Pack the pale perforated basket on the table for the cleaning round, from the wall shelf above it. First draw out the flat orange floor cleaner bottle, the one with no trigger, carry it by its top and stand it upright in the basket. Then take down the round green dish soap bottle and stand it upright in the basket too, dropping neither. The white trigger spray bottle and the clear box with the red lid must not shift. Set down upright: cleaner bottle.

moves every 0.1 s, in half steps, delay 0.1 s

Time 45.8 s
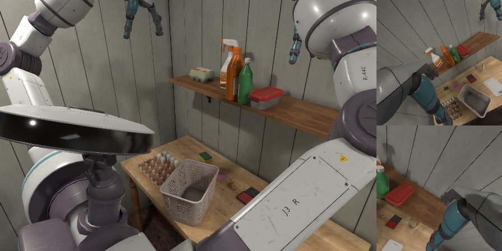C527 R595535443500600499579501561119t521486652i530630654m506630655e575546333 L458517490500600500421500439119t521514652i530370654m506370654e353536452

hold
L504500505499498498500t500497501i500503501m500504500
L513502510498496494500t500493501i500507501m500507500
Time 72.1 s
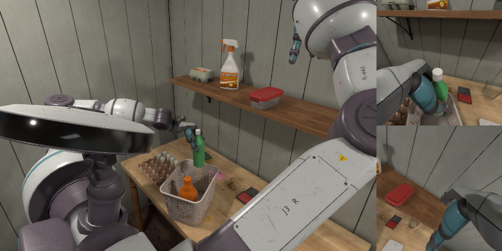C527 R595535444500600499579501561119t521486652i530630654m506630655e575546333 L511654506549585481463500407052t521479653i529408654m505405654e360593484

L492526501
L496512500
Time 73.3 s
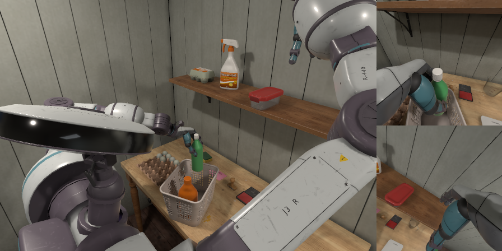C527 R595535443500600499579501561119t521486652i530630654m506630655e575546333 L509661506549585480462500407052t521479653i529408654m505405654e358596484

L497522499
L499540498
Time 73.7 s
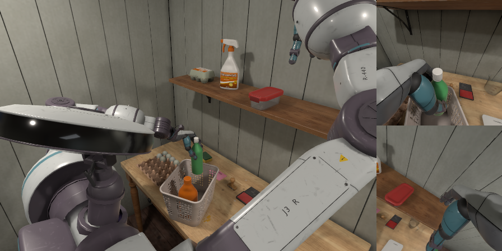C527 R595535443500600499579501561119t521486652i530630654m506630655e575546333 L509667506549585480462500407052t521479653i529408654m505405654e359596484

L497582499
L497588499
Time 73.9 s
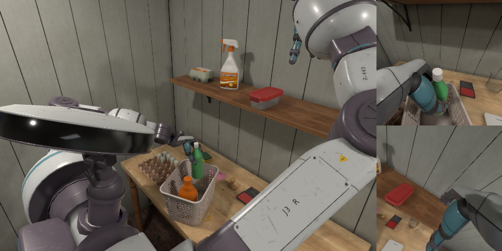C527 R595535443500600499579501561119t521486652i530630654m506630655e575546333 L509676506549585480462500407052t521479653i529408654m505405654e361596485

L498590501
L498592501
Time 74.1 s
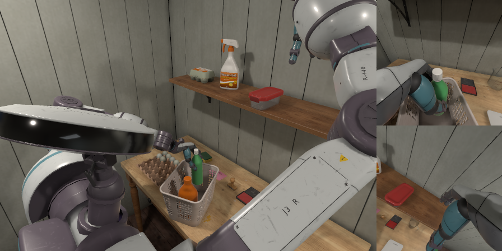C527 R595535443500600499579501561119t521486652i530630654m506630655e575546333 L509686506549585480462500407052t521479653i529408654m505405654e365596487

L499590498
L499588498
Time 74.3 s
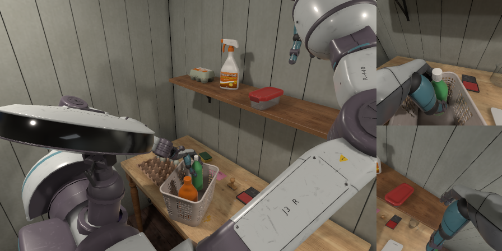C527 R595535443500600499579501561119t521486652i530630654m506630655e575546333 L509696506549585480462500408052t521479653i529408654m505405654e369597489

L499582498
L498570501e538516515
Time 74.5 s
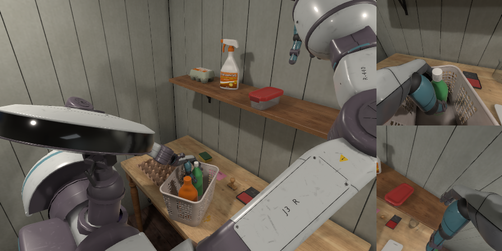C527 R595535444500600499579501561119t521486652i530630654m506630655e575546333 L509703506549585480462500408052t521479653i529408654m505405654e373599491

L498554501e531510511
L498538501e525512507
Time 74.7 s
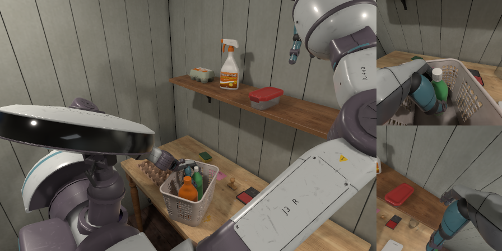C527 R595535444500600499579501561119t521486652i530630654m506630655e575546333 L509713506549585480462500408052t521479653i529408654m505405654e378601493

L500522500e515504505
L497510499e510500503
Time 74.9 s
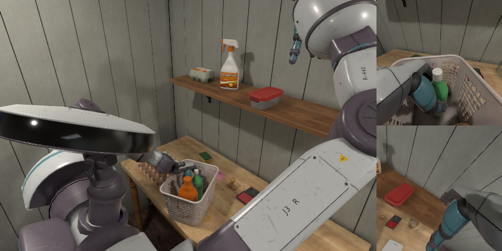C527 R595535444500600499579501561119t521486652i530630654m506630655e575546333 L509716506549585480462500408052t521479653i529408654m505405654e380603493

hold
hold
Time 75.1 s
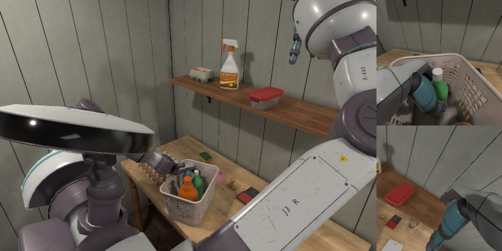C527 R595535443500600499579501561119t521486652i530630654m506630655e575546333 L509717506549585480462500407052t521479653i529408654m505405654e381603494

L500500500
L500502500t500477496i500516497m501509498
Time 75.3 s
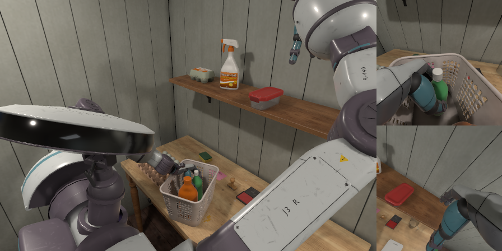C527 R595535443500600499579501561119t521486652i530630654m506630655e575546333 L509717506549585480462500407052t521479653i529408654m505405654e381603494

Lt500492499i500505499m500503499
Lt500501500i500499500m500499500
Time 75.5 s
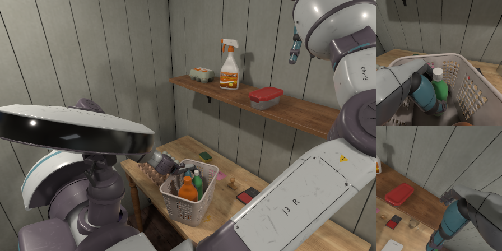C527 R595535443500600499579501561119t521486652i530630654m506630655e575546333 L509718506549585480462500407052t522479653i529408654m505405654e381603494

hold
Lm500499500
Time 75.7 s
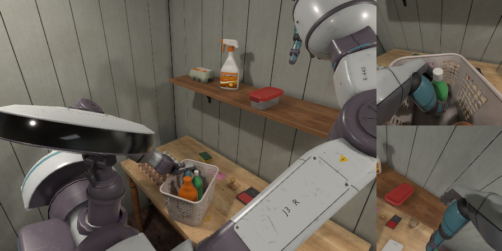C527 R595535443500600499579501561119t521486652i530630654m506630655e575546333 L509717506549585480462500407054t522480653i529407654m505405654e381603494

Lt499500500i500499500m500499500
Lt500502500i500497500m500497500
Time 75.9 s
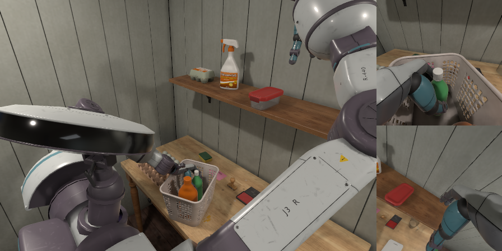C527 R595535443500600499579501561119t521486652i530630654m506630655e575546333 L509718506549585480462500407056t522481653i529406654m505403654e381603494

L500500500t499507500i500493500m500493500
Lt500509500i500488500m500491500
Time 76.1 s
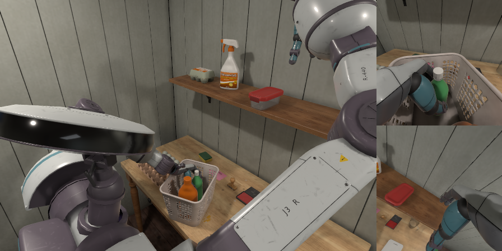C527 R595535443500600499579501561119t521486652i530630654m506630655e575546333 L509718506549585480462500407059t522482653i530404654m505402654e381603494

Lt500508500m501492500
Lt500504500i500495500m501497500
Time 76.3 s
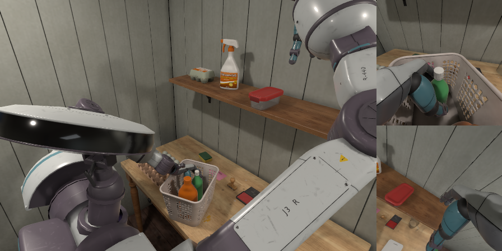C527 R595535443500600499579501561119t521486652i530630654m506630655e575546333 L509718506549585480462500407072t521488653i530396654m505395654e381603494

hold
L500498500
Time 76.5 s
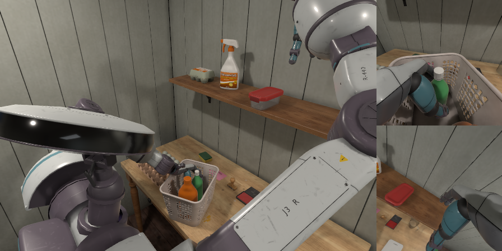C527 R595535443500600499579501561119t521486652i530630654m506630655e575546333 L509718506549585480462500407076t521490653i530393654m506393654e381603494

L500488500
L500474500
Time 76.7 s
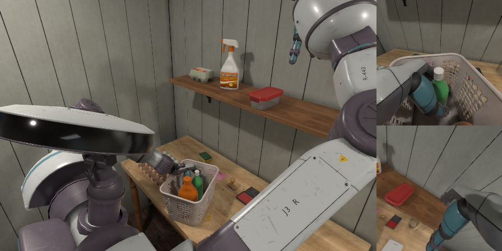C527 R595535443500600499579501561119t521486652i530630654m506630655e575546333 L509717506549585480462500407077t521491653i530393654m506394654e381603494

L498454501
L496438502
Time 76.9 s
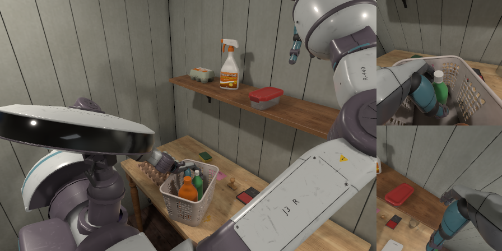C527 R595535444500600499579501561119t521486652i530630654m506630655e575546333 L509714506549585480462500407077t521491653i530393654m506394654e380601493

L498428501
L498422501
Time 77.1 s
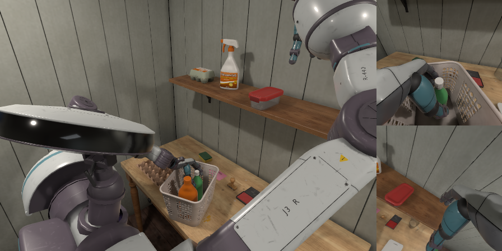C527 R595535443500600499579501561119t521486652i530630654m506630655e575546333 L508706506549585480462500407077t521491653i530394654m506394654e377599492

L496418502
L495416504
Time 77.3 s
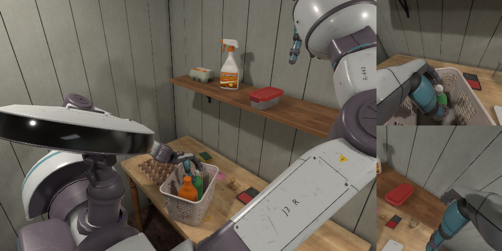C527 R595535443499600499579501561119t521486652i530630654m506630655e575546333 L508698506549585480462500407077t521491653i530394654m506394654e373595490

L493412505e448498478
L488406507e433530473
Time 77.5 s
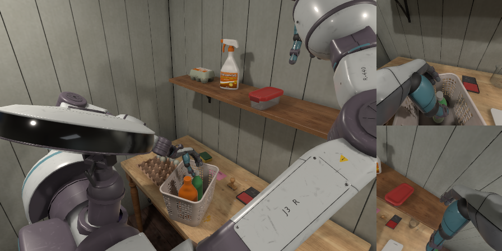C527 R595535443499600499579501561119t521486652i530630654m506630655e575546333 L507688507549585480462500407077t521491653i530394654m506394654e369592488

L481404508e428544471
L478404509
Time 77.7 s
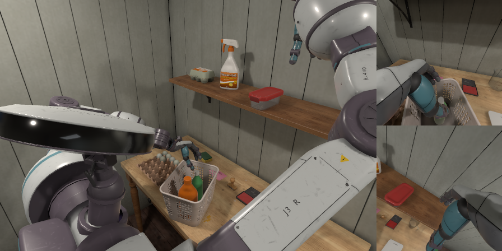C527 R595535443499600499579501561119t521486652i530630654m506630655e575546333 L506678507549585480462500407077t521491653i530394654m506394654e361595485

L480414508
L485432506
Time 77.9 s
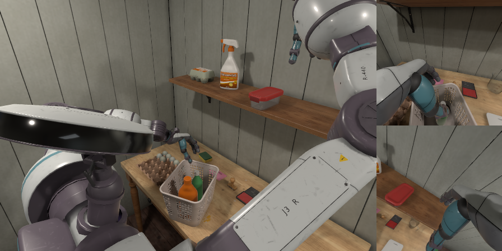C527 R595535443500600499579501561119t521486652i530630654m506630655e575546333 L503668508549585480462500407077t521491653i530394654m506394654e354601482

L490452506
L493468505
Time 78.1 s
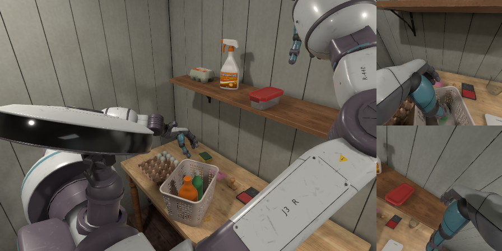C527 R595535443500600499579501561119t521486652i530630654m506630655e575546333 L501661509549585480462500407077t521491653i530394654m506394654e351605480

L496482502
hold
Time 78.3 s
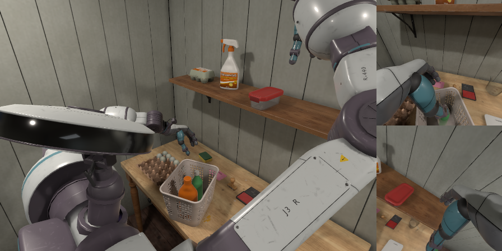C527 R595535443499600499579501561119t521486652i530630654m506630655e575546333 L501658509549585480462500407077t521491653i530394654m506394654e349607479

hold
hold
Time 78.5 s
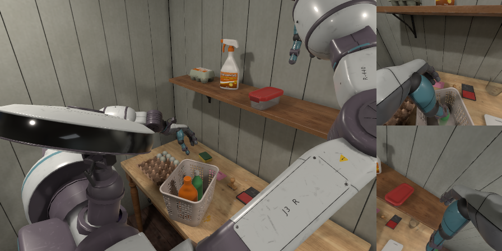C527 R595535443500600499579501561119t521486652i530630654m506630655e575546333 L500658509549585480462500407077t521491653i530394654m506394654e349608479

hold
hold
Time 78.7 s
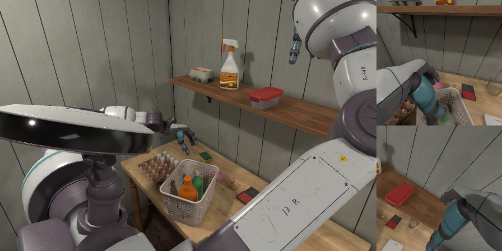C527 R595535443500600499579501561119t521486652i530630654m506630655e575546333 L500658509549585480462500407077t521491653i530394654m506394654e349608479

L501500502
hold
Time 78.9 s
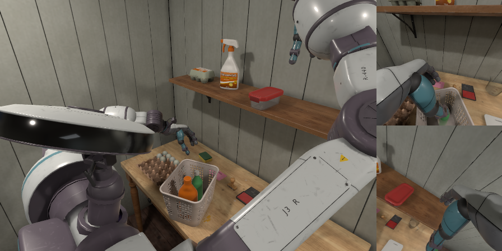C527 R595535443500600499579501561119t521486652i530630654m506630655e575546333 L501658509549585480462500407077t521491653i530394654m506394654e349608479

L501500502
hold
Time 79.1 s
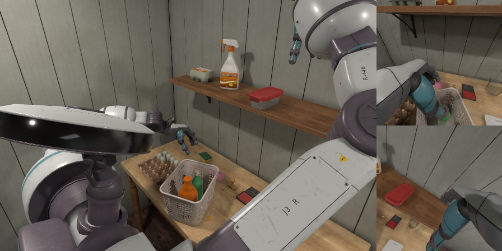C527 R595535443500600499579501561119t521486652i530630654m506630655e575546333 L501658509549585480462500407077t521491653i530394654m506394654e349607479

hold
hold
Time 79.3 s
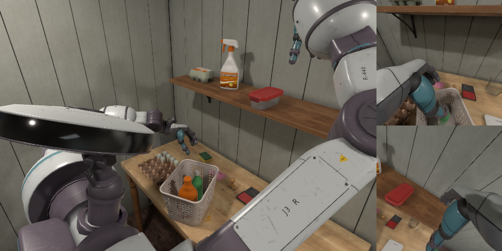C527 R595535443500600499579501561119t521486652i530630654m506630655e575546333 L501658510549585480462500407077t521491653i530394654m506394654e349607479

hold
hold
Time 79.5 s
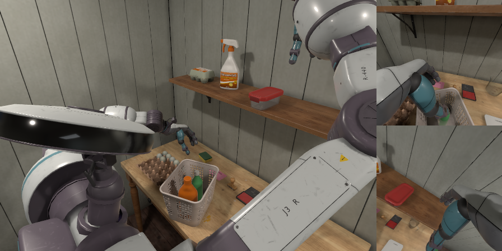C527 R595535443500600499579501561119t521486652i530630654m506630655e575546333 L501658510549585480462500407077t521491653i530394654m506394654e349607479

hold
hold
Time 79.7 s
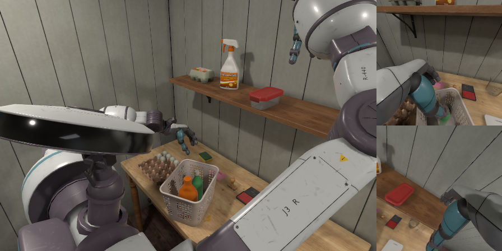C527 R595535443500600499579501561119t521486652i530630654m506630655e575546333 L501658510549585480462500407077t521491653i530394654m506394654e349607479

hold
hold
